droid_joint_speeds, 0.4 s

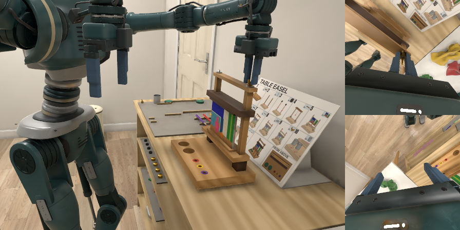R joints -12 125 25 134 122 -74 51, 302 -265 353, 0 0 -100, 0 100 0, 110. L joints 95 2 -83 44 -92 100 96, 593 44 329, -1 2 -100, 82 -58 -1, 14. Torso joints 484. Base. Camera 565 -769 483, -23 92 -33, 97 25 4

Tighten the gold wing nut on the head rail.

[0.00, 0.00, 0.00, 0.00, 0.00, 0.00, 0.00, 0.00, 0.00, 0.01, -0.01, 0.03, 0.00, -0.01, -0.73, 0.94, 0.000, 0.000, 0.000, 0.000]
